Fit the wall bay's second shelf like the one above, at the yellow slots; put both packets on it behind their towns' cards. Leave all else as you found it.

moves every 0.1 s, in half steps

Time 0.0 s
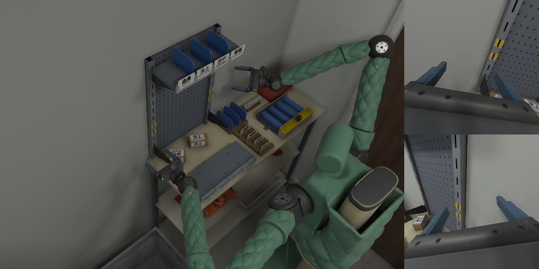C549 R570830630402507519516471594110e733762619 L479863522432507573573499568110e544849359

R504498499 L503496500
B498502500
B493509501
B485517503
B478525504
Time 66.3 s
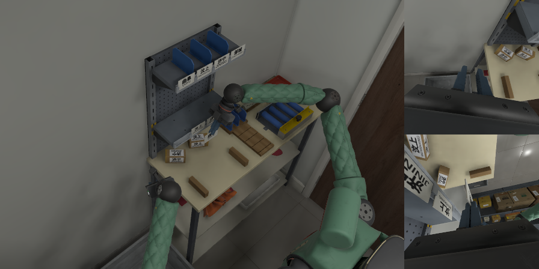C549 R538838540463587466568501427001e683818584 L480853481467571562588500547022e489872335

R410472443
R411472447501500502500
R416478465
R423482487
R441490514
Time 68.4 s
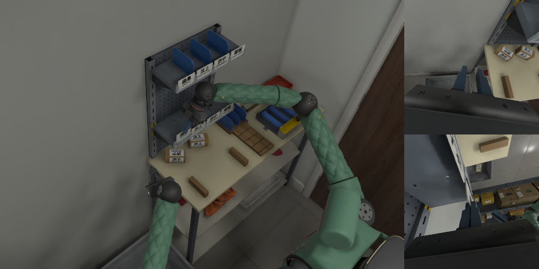C549 R509834537463586466569501428001e653815573 L480853480467571562588500547022e489871335

R500502503
R503510500
R504522499
R504528499
R504528499
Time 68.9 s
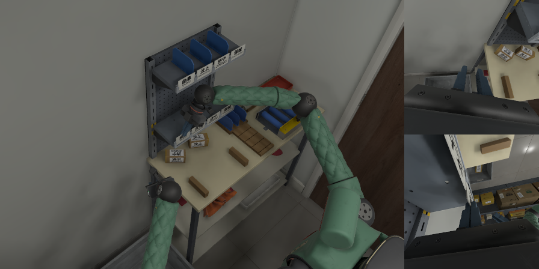C549 R509839537463586466569501428001e653817574 L480853481467571562588500547022e489871335

R504516499
R504504499
hold
hold
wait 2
R503498500500500500521
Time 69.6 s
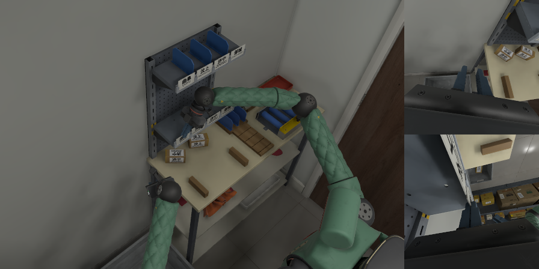C549 R509841537463586466569501428001e653818575 L480853480467571563588500547022e489871335

hold
hold
R504496499
R504482499
R504456499
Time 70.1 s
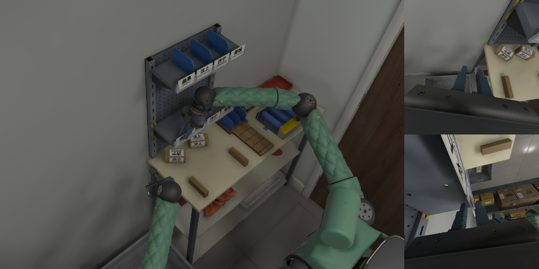C549 R509840537463586466569501428022e653818574 L480853481467571562588500547022e489871335

R522448503507496502500
R553460508519488506500e530474500
R584474515529480508500
R602486519533476508500
R607494523536474508500
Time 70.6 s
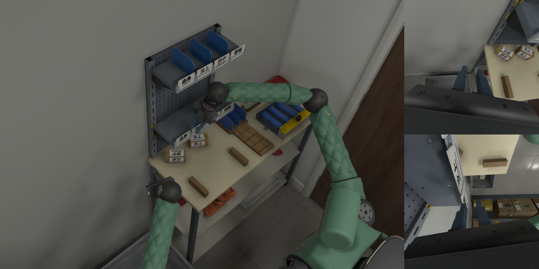C549 R524832540462590478577517439022e667810576 L480852480467570563588500547022e489871335

R606494521537472510500
R604498522538472507504
R604506529539470506500
R600518540540468503500
R592532553542466499500e576516518
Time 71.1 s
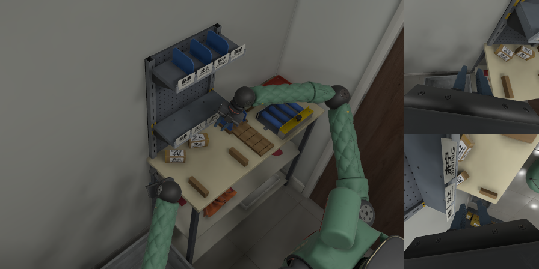C549 R551834547459591500588539472026e693810582 L480853480467571563588500547022e489872335

R583542561542466496500
R572548563541468495500
R567556567540470493500
R564556569540470493500e559534516
R564554569540470493500e561534512
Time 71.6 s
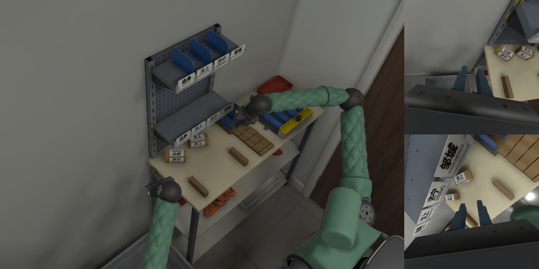C549 R571848564461589522592537514026e713817586 L480853481467571563588500547022e489871335

R567554570541468492500e566538511
R565554567540468493500e567544510
R563552565540470493500e569546509
R563554568540470493500e572552506
R559554569540470493500e572554503
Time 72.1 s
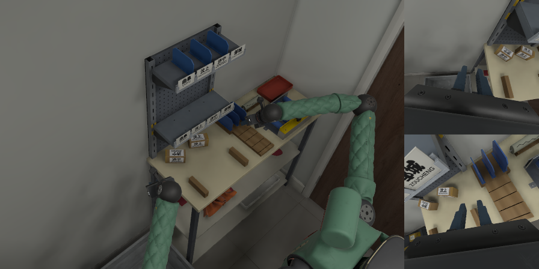C549 R588863582457580542584518551026e734828587 L480853481467571563588500547022e489872335

R539558573536472495500e555554504
R511560574529476496500e526546508
R475560571520484497500e485532514
R446556565512492499500e450516517
R434546552
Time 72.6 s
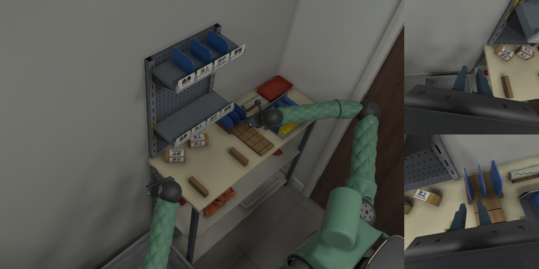C549 R587879602451571551573500568026e739838589 L480853481466571562588500547022e489872335

R438536541
R458522527
R483508510
hold
hold
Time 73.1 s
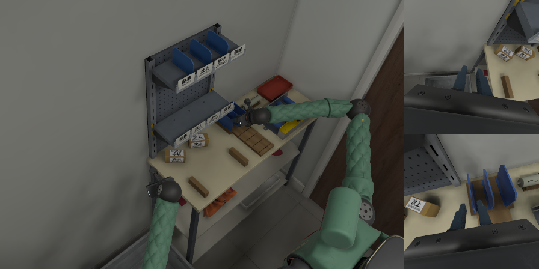C549 R578885608451571552573500568026e730839591 L480853481467571563588500547022e489872335

hold
hold
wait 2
R502498499
hold
hold
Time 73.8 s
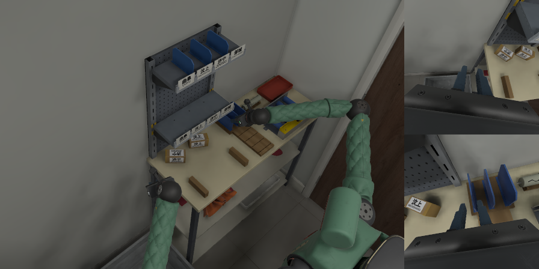C549 R577885608451571552573500568026e730839592 L480853481467571562588500547022e489872335

hold
R488510517
R471526534e459508508
R462536543e450512510
R462536543500500500500e450514510
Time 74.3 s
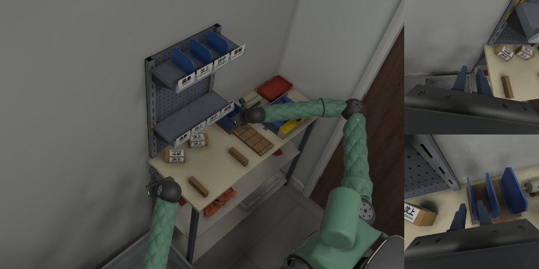C549 R572890614452571552573500568026e725840593 L480853481467571562588500547022e489872335

R468532537e454516509
R478524527e460516507
R488514514e474510505
hold
hold
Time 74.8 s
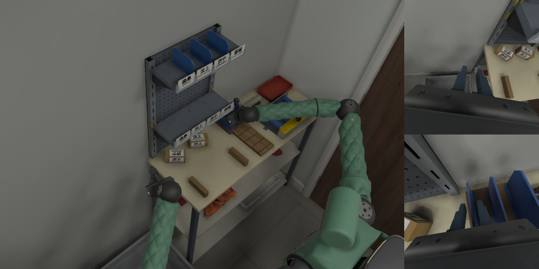C549 R566896620452571551573500568026e719842594 L480853481467571563588500547022e489871335

R504498499500500500474
hold
hold
hold
hold
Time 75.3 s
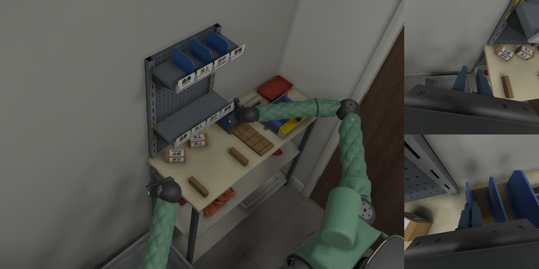C549 R566896620452571551573500568003e719843594 L480853481467571562588500547022e489871335

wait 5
R504496499
hold
hold
hold
R506476498
R514452495
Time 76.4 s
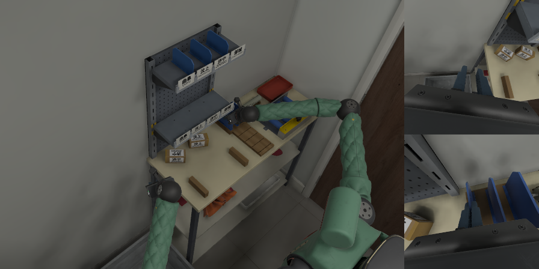C549 R567893620452571552573500568003e720842594 L480853481467571562588500547022e489871335

R535432484
R556424471e542478489
R568424457e552476486
R569430446e552482486
R567440433e548488487
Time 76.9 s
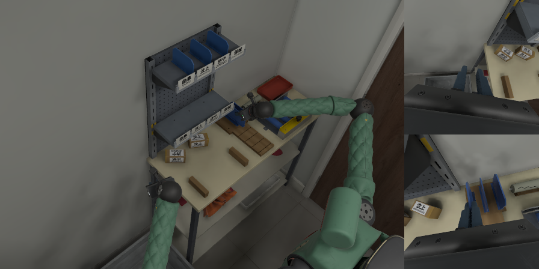C549 R582875609451571552573500568003e733837590 L480852480467571563588500547022e489871335

R560448423e540488487
R549444416e526482488
R535438414e509472488
R505434416e477458492
R477430420
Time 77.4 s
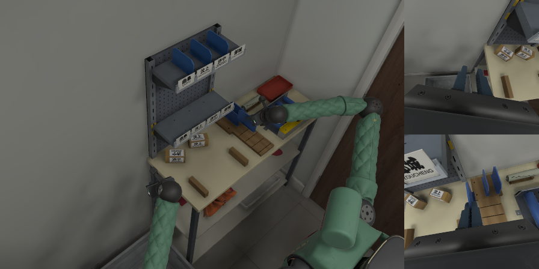C549 R589859587451571551573500568003e740830586 L480852480466571562588500547022e489872335

R455428423
R445430429e417440492
R441428431e413436487
R443426433e414440485
R444426435e414444482
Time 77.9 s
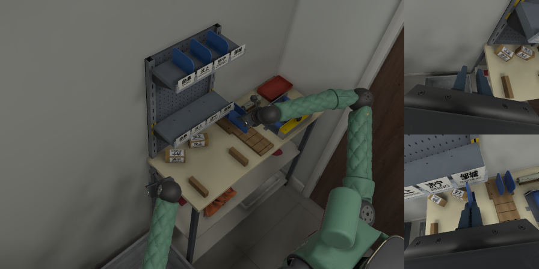C549 R574840569452571551573500568003e721813583 L480853481467571562588500547022e489872335

R444432435e416448478
R441430434e414448475
R438432437e413450470
R430440440e406454468
R419450445e398462467
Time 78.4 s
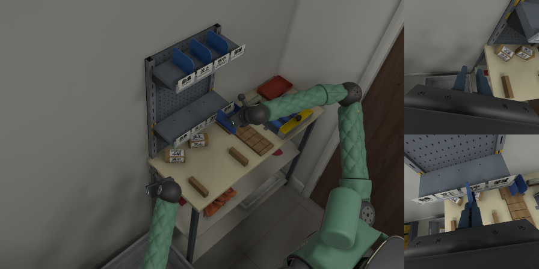C549 R555824552452571551573500568003e699798576 L480853480467571562588500547022e489872335

R411464457e394472469
R401474464e388480467
R398482471e389490465
R397484479e391496464
R398488501e398506471
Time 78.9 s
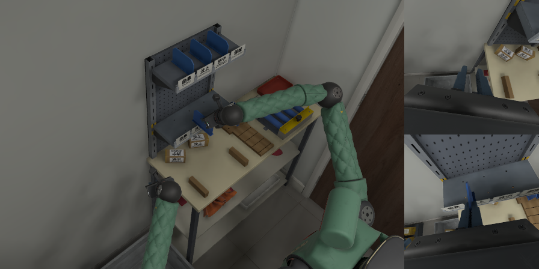C549 R527819545452571551573500568003e672792566 L480853481467571562588500547022e489872335

R402492526502498503500e407518479
R408498554e420530487
R421506569502498503500e432534493
R442520563
R465534544
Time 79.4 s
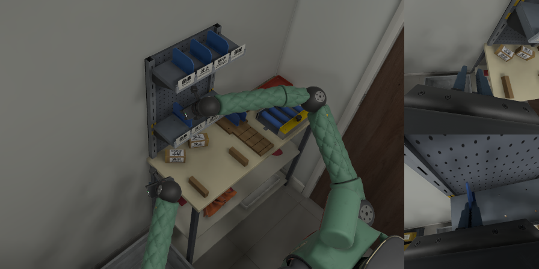C549 R506822558451570551572500569003e655797563 L480853481467571562588500547022e489871336

R486544521
R500544507
R506530501
hold
hold
hold
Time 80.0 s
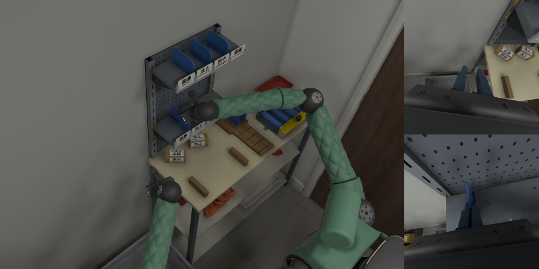C549 R504830560451570552572500569003e654801566 L480853480467571563588500547022e489871335

R503502500
R501506502500502500500
R501512502
R503514500
R503516500
